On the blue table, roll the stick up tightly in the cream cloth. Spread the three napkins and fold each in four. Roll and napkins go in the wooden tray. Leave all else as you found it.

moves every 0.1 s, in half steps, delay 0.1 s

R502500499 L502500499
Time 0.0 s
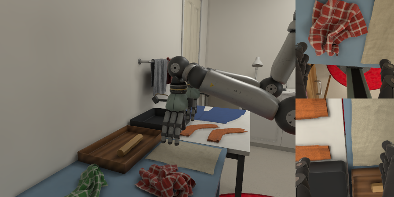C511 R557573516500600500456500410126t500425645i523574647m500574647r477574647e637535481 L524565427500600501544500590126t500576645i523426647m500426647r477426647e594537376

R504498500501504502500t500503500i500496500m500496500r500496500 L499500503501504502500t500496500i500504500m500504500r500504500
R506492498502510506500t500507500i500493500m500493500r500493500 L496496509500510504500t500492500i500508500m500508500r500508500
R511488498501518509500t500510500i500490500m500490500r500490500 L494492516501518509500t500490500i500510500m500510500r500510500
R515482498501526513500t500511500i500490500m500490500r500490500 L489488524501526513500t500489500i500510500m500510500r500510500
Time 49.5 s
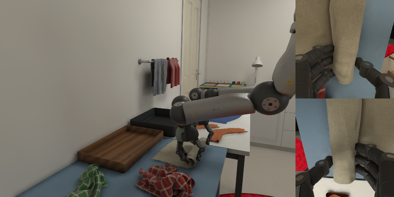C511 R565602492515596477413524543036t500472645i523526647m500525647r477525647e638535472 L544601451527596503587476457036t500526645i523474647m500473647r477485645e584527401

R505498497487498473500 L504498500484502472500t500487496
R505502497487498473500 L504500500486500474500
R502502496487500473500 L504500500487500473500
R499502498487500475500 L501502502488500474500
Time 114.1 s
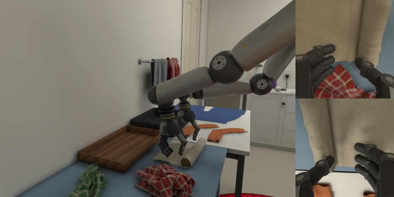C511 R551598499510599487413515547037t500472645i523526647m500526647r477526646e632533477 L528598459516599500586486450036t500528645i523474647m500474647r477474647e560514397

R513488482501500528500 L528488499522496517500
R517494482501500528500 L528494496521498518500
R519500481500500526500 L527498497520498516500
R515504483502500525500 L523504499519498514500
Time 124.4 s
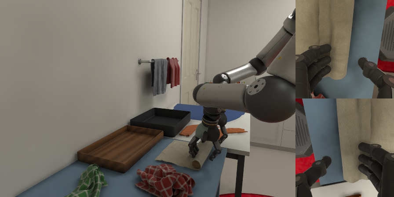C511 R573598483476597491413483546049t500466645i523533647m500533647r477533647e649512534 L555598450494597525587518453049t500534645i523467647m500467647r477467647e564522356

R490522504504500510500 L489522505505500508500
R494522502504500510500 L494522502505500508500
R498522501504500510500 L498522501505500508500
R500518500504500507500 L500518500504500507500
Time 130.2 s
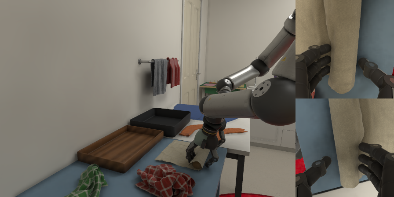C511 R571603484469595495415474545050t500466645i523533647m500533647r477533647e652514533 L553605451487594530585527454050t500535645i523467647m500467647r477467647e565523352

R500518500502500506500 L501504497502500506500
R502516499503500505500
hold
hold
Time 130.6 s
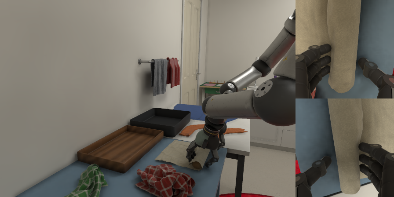C511 R571605484465594496416471545049t500466645i523533647m500534647r477534647e654514533 L553604451485594531584529454049t500534645i523467647m500467647r477467647e566523351

hold
Rt500500501i500499500m500498500r500499500 Lt500499500i500501500m500501500r500502500
R500504500t500504501i500495500m500495500r500495500 L497506499501500502500t500495500i500505500m500505500r500505500
Rt500504500 Lr500506500
Rt500505500i500495500m500495500r500495500 Lt500495500i500506500m500505500r500506500
Rt500505500i500495500m500494500r500495500 Lt500495500i500506500m500505500r500506500
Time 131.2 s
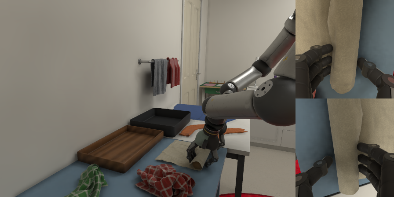C511 R571605484465594496416471545043t500470645i523529647m500530647r477529647e654514533 L553605451485594531584529454041t500530645i523471647m500471647r477472647e566523351

Rt500505500i500495500m500494500r500494500 Lt500495500m500505500
Ri500495500m500494500 Lt500491498i500505499m500504499r500505499
Rt500509498i500495499m500494499r500495499 Lt500481494i500511497m500510497r500510497
R502502499t500519494i500490497m500489497r500490497 Lt500475491i500514496m500513496r500513496
Rt500523492i500488497m500487496r500488496
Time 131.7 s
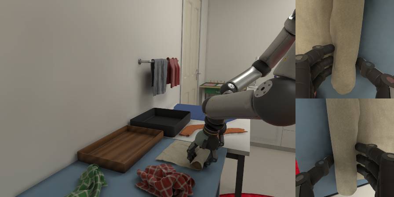C511 R571605484465594496416470545038t500471645i523527647m500527647r477526647e654514533 L553605451484594531584529455037t500528645i523474647m500474646r477475647e565523351

Rt500522492 Lt500477492i500513497m500511497
R500502500m500488497r500489497 L498502501r500511497
R498500501t500521493i500490498m500489497 L497502502i500512497
R497500502500500500500 L496500500
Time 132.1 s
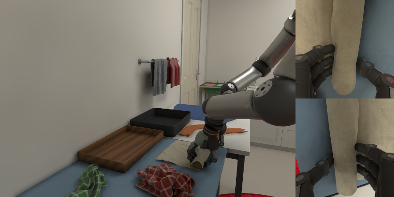C511 R571606484465594496416471545036t500472645i523526646m500527647r477525647e654514533 L552605451484594531584529454037t500528645i523474647m500474646r477476646e565523351

R497500502 L496500500
R498500501t500520493
R500500500r500490497
hold
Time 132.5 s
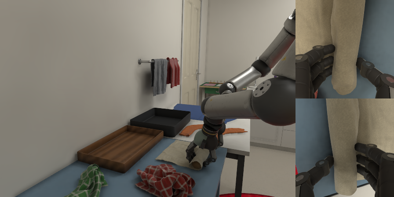C511 R570605485465594496416471545037t500472645i523526646m500527647r477525647e653514533 L551605452484594531584529455037t500528645i523474647m500474646r477476646e565523351

Lt500478493
Lt500485495i500508498m500507498r500507498
Lt500489497i500506499m500505499r500505499e478486507
L500500500e456470514
L500500500t500488497e450462518
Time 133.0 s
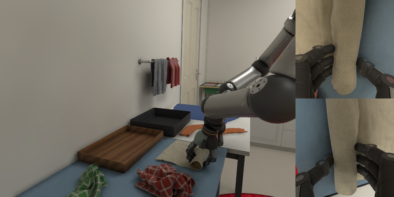C511 R570605485465594496416471545036t500473645i523526646m500527647r477525647e653514533 L551605452484594531584530455037t500529645i523474647m500474646r477475647e561519352

Lt500487497m500506499e451458520
Lt500484495i500508498m500507498r500507498e453458523
Lt500482495i500509498m500509498r500509498e454458525
L503500501t500486496i500507498m500506498r500506498e456456528
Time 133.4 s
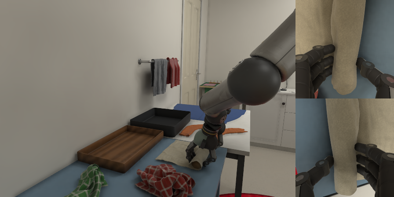C511 R570605485465594496416471545036t500473645i523526646m500527647r477525647e653514533 L552605452484594531584529454037t500529645i523474646m500474646r477475647e551511357

L501500502t500487497m500506499e458454531
Lt500484495i500508498m500507498r500507498e462454534
Lt500482494i500509498m500508498r500508498e463452535
Lt500479494i500511498m500510498r500510498e467452538
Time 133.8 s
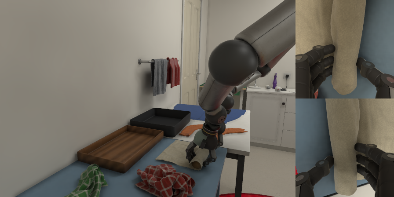C511 R570605485465594496416471545036t500473645i523526646m500527647r477525647e653514533 L551605452484594531584529454037t500529645i523474646m500474646r477475646e542501364

Lt500477492i500512497m500511497r500511497e470452543
L503500501t500475491i500513497m500512497r500512497e472450546
R502500499499500498500 L501498502501500497500e479454545
R500498500495500489500 L501496502495500489500e488468529
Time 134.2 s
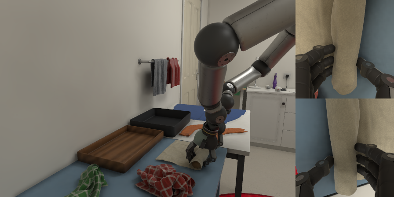C511 R570605485466594495415472545036t500473645i523526646m500527647r477525647e653514533 L552605452485594531584529454037t500529645i523474646m500474646r477476647e537491373

R497496499490500480500 L499494503490500480500t500476492i500512497
R494494502488500474500 L495494503486500474500m500511497r500511497
R492492503485500469500 L492492505483500470500
R492492503483500466500 L492492505482498469500
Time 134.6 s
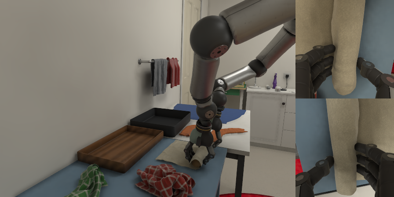C511 R569604486483598486412492547036t500473645i523526646m500527647r477526647e644514531 L551603452502598521587508452037t500529645i523475646m500474646r477476647e536488378

R492494503483500466500 L492494505482498469500t500477492e503488546
R492496503484498468500 L492494505484500468500i500511497e506490553
R492496503484498468500e411470472 L492496505483500466500
R492498503484500468500e401460468 L492500503481500467500
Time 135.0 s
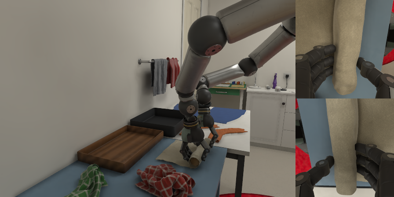C511 R568603486508596473413520546036t500473645i523526646m500527647r477526647e628510525 L549602453527596508586480453037t500529645i523476646m500474646r477476647e538487389

R490500504484500468500r500489497e399458453 L492502503482500469500
R494502502487500473500e407464441 L495504503486500474500
R496502500490498478500 L498504501488498477500
R506508491491498482500e418468417 L500504500489498483500e554516577
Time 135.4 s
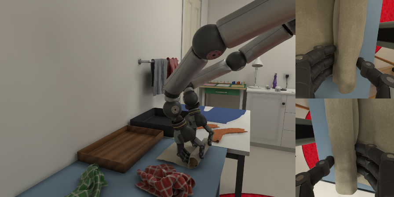C511 R566603487527589462420543542036t500473645i523525646m500527647r477526647e608503513 L547603454546589498580457457037t500529645i523476646m500474646r477475647e547490406

R514514484492500484500e432472420 L501508497492500488500
R504508495498500489500e450476425 L500504500496500493500
R494502506501500497500 L499502503e538518533
R503508498502500503500t500520493 L503506501501498502500e514508510
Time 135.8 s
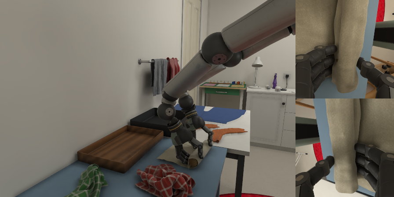C511 R566604486534584459424551541035t500473645i523525646m500526646r477526647e597498499 L546603454552585495577451459037t500529645i523477646m500474646r477474647e556494416

R509510492504498507500 L508508497503500508500e484498482
R499502503506498513500e540520560 L506502501505502511500
R495502508509500518500 L504504500507500515500
R499504506510500520500 L506504498509500518500
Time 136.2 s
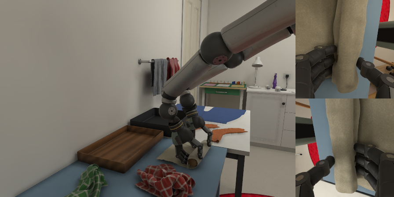C511 R565604487527589463420542543034t500473644i523524646m500525646r477525647e607502512 L547604455546589498580458457037t500529645i523477645m500474646r477475647e549493408

R501504502509500513500t500519494 L505502497507500515500
R502504499504502507500 L502502499504500507500
Rr500490498 Lt500478493m500510498
Rm500492498 L502502499t500485496i500505500m500507499r500508498
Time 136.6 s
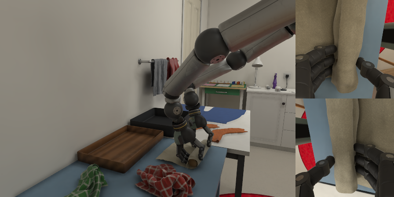C511 R565604487521592466417535544034t500473645i523524646m500525646r477526647e613503518 L547604454540592502583465456037t500529645i523477645m500474646r477474647e545492400

Rt500518494i500493498 Lt500488497i500503500m500505499r500506498
Lt500487497i500504500m500506499r500507498
R498504501t500514496i500496499m500495499r500493498 L500502500t500490497i500502499m500504499r500505498
R497504502501500502500t500503499i500503500m500501500r500500499 L497502502499500503500t500498499i500496500m500498500r500499499
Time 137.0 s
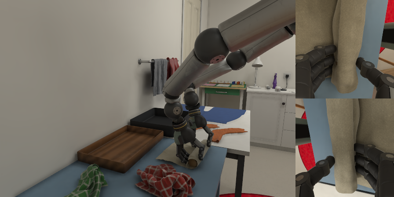C511 R565604487521592466417535544034t500473644i523523646m500525646r477526647e612503518 L547604454540592502583465456037t500529645i523477646m500474646r477474647e545492400

R495504503503500505500t500494500i500508500m500507500r500506499 L494502502500500504500t500504500i500491501m500494501r500494500
R495504503505500508500t500492500i500509500m500508500r500507500 L494500502504500507500t500506500i500490501m500493500r500493500
R495504503506502510500t500491500m500508500r500507500 L496500500506500510500t500507500m500494500r500493500
R497500502508502512500t500495500m500504500r500504500 L497500499506500513500t500505500i500497500m500497500r500493500
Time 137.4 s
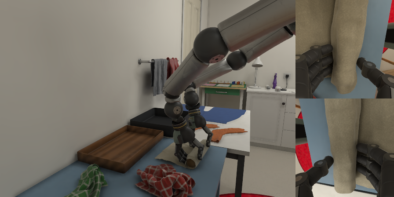C511 R563605488517593469416530545047t500467644i523531646m500532646r477531646e615504520 L545604455535594504584470455047t500533645i523468647m500468647r477470646e543491397

R498498501506500513500 L497498499506500513500t500502500r500494500
R500498500506500513500 L500498500506500510500r500497500
L502498499504500507500r500501500
R502502499502500503500 L502500499502500503500
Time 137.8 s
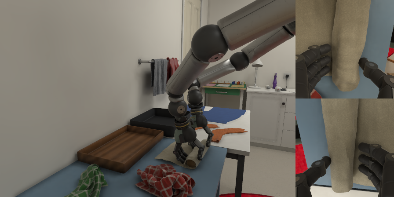C511 R563604488509596473414521546050t500465644i523533646m500533646r477533646e620505525 L545604456528596508586479454051t500535645i523467647m500467647r477465646e541491392

hold
hold
R510502496502500503500 L507504496502500503500
R516504492504500507500 L513506491504500507500
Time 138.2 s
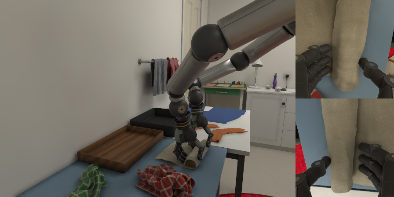C511 R563604488508596474414520546050t500465644i523533646m500533646r477533646e621505525 L545604455526596508586480454051t500535645i523467647m500467647r477466646e540491391

R520506490505500511500 L515506490506500513500
R515506490508500516500 L515504490508500516500
R513506491510500520500 L513504491510500520500
R510504494512500523500 L510504494512500523500
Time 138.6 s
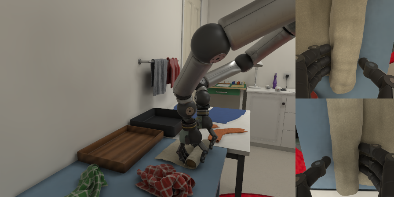C511 R566605486497598479412507547050t500465644i523533646m500533646r477533646e630507530 L548605454515598514588493453051t500535645i523467647m500467647r477466646e539492382

R507504496513500525500 L507504496513500525500
R505502497513500525500 L505502497512500523500
R503502498511500524500 L503502498511500521500
R503502498508500521500e529498515 L503502498513500520500
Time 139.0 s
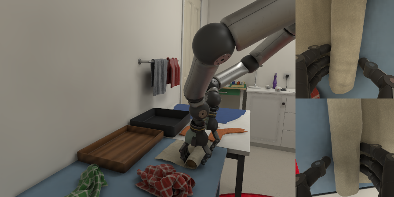C511 R567606486479597489413487547050t500465644i523533646m500533646r477533646e640509534 L548605453498597523587513453051t500535645i523467647m500467647r477466646e538493375

R502502499508500516500 L503502498511500517500
R502502499509500513500 L503502498508500512500
R503502498 L502502499504500507500
hold
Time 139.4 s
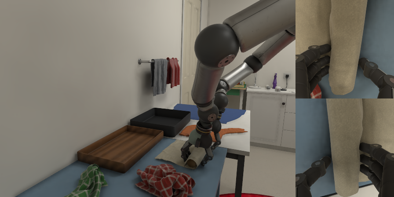C511 R567606486470595494414476546050t500465644i523533646m500533646r477533646e643509535 L548605453489595529586524454051t500535645i523467647m500467647r477466646e538494372

hold
hold
R502502499500500504500t500502500i500497500m500497500r500497500 L501502497502500503500t500497500i500503500m500503500r500503500
R500502500503500508500t500506500i500494500m500494500r500494500 L499502498503500508500t500494500i500505500m500505500r500506500
R500502500503500505500t500509500i500491500m500491500r500491500 L500502500t500495500m500505500r500509500
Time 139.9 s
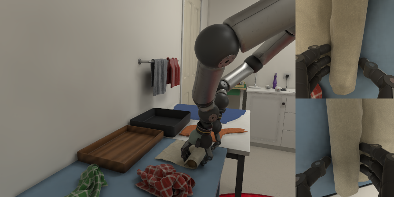C511 R567606486468595494415474546049t500466644i523532646m500532646r477532646e645509536 L548605453487595530585526454049t500534645i523468647m500468647r477467646e538494371

R498502501t500504500i500496500m500496500r500496500 L498502501t500495500i500505500m500505500r500505500
R496500500t500504500i500496500m500496500r500496500 L497500502t500495500i500505500m500505500r500505500
R496500500t500500501i500500501m500501500r500501500 L497500502t500495500i500505500m500505500r500503500
Rt500511498i500495499m500495499r500495499 L498500501t500495499i500502499m500503499
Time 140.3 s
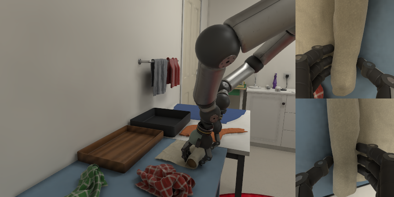C511 R566606487467594495415473545038t500470645i523527646m500527646r477526646e645509536 L547605454486594530585527455038t500530645i523474647m500473647r477474647e539494371

Rt500522493i500489497m500489497r500490497 Lt500483495i500508498m500508498r500509498
Rt500529488i500484495m500484496r500485496 Lt500475491i500513496m500513496r500513496
Rt500528489
R500500500t500527489i500485496
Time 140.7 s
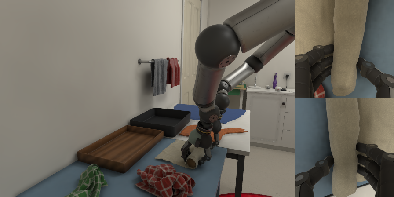C511 R566605487467594495415473545036t500472645i523527646m500527646r477525646e645509536 L547605454486594530585527454037t500529645i523475646m500474646r477475646e539494371

R500498500496500490500t500526490m500485496r500487497 L500498500497500492500
R498496501491500482500 L498496501491500482500
R495494503487500475500t500525490 L495494503487500475500e494484532
R493494504483500470500 L493494504483500470500
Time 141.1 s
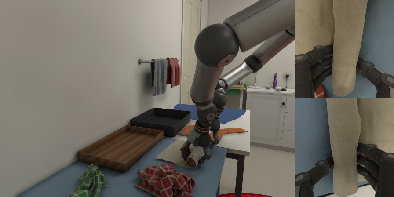C511 R566605487476596491413483547036t500473644i523526646m500526646r477525646e639508534 L547604454494596526587518453036t500529645i523476646m500475646r477475646e538493375

R493494504484500468500t500525491 L492496505482500469500
R493496504484498468500i500487497 L490498504482500469500
R490500504484498468500 L490498504484500468500
R490502504484500468500t500524491m500486497 L489502502484500468500
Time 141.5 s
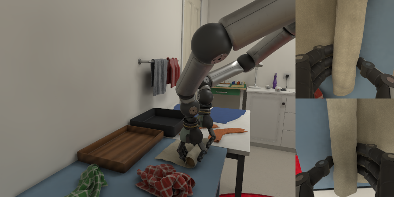C511 R564604488499598478412510547036t500473644i523526646m500526646r477525646e626506528 L545603455518598513587490453036t500529645i523476646m500475646r477475646e539492386

R492502503485500469500 L492504503483500470500
R495504503486498471500 L496506500483500473500
R497506502487498475500 L498510497484500475500e564506616
R497502502492500484500r500487497 L496502500492500484500e565510598
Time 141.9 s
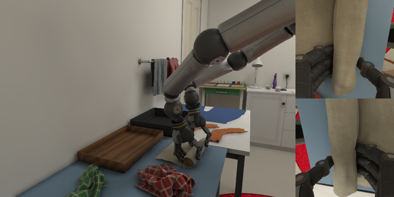C511 R562605488521592466417535544036t500473644i523526646m500526647r477525646e608502513 L544605456540592501582465456036t500529645i523476646m500475646r477475646e549493407

R498502504501500497500t500523492r500488497e474484481 L500502500499500498500t500475491
R501502502505500508500e519496533 L502502499505500508500r500512497e481504470
R503502498505500508500i500488497 L500498500505500508500e478500466
Rt500522492m500487497 Le492498488
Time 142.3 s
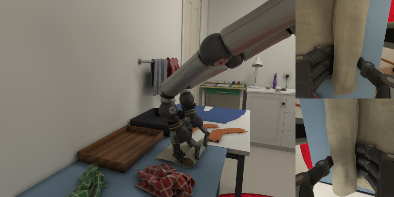C511 R562605489522591466418536544036t500473644i523526646m500526647r477525646e608501515 L543604456541591501582464456036t500529645i523476646m500475646r477475646e549494406

L500500500501500502500
hold
hold
R500500500501500502500t500521493i500489497m500488497r500489497 L497500499i500511497
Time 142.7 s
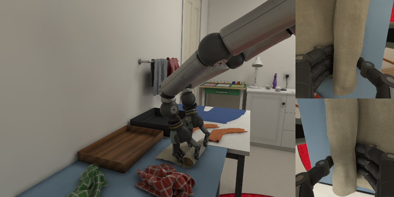C511 R562605489521592466417535544036t500473644i523526646m500526647r477525647e609501515 L543604456540592501582465455036t500529645i523476646m500475646r477475646e549494406

R497500499t500515495i500493498m500492498r500493498 L496500500501500502500t500482494i500507498m500507498r500508498
R497500502502500503500t500503499i500501499m500500499r500501499 L496500500503498505500t500495499i500498500m500499500r500499500
R496500500504500507500t500494500i500506500m500506500r500507500 L496498500505498508500t500505500i500492500m500493500r500493500
R496500500506500510500t500492500i500507500m500507500r500508500 L496498500505500511500t500507500i500491500m500492500r500492500
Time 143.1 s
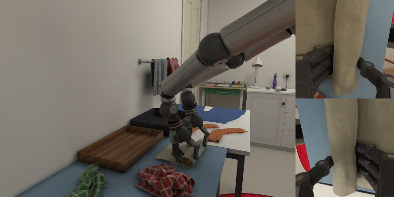C511 R560605490519593467417533545036t500473644i523527646m500527646r477526646e610502517 L542604457537593503583468455037t500528645i523475646m500474646r477474646e547494403

R498500501506500513500t500491501i500507501 L497498499505500511500t500508500m500492500r500492500
R499500503506500513500t500495500i500503500r500503500 L499500498506500513500t500505500m500496500r500496500
R500498500506500513500t500498500i500501500m500501500 L500498500506500510500t500502500m500499500r500499500
L502498499504500507500
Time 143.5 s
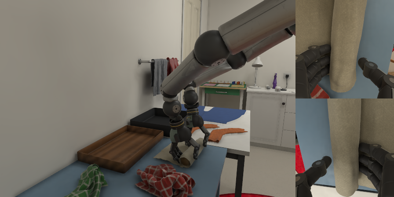C511 R559605490511595472414523546050t500465645i523533646m500533647r477533646e616503523 L541604458529595507586477454051t500535645i523467646m500466646r477466646e543494395

R502500499
hold
hold
R503496498501502502500 L501496502501502502500
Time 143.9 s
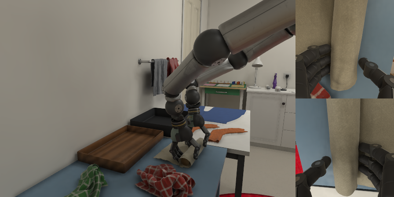C511 R559604490509596472414521546050t500465645i523533646m500533647r477533646e617503523 L541604458527596508586479453051t500535645i523467646m500467646r477466646e543493394

R508490497503504505500 L502490503502504503500
R510480496505504508500 L504480500504504507500
R510472496508502512500 L508472497508502512500
R513466494511500517500 L512466492510500520500
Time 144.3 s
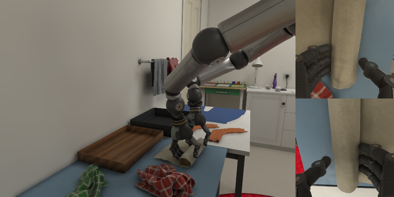C511 R560601490504597475414516549050t500465645i523533646m500533647r477533646e623503529 L541600458523597509586484451051t500535645i523466646m500467646r477466646e540492388

R515464490512500523500 L515464490512500523500
R512478492508500516500 L510476494510500515500i500501500
hold
R500502500
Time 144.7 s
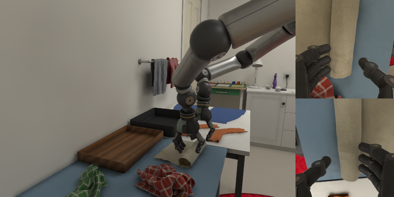C511 R563595489492598482413502550050t500465645i523533646m500533647r477533646e630502534 L543594457511598517587499450051t500535645i523467646m500467646r477466646e537490379

L500504500
hold
hold
L504500495
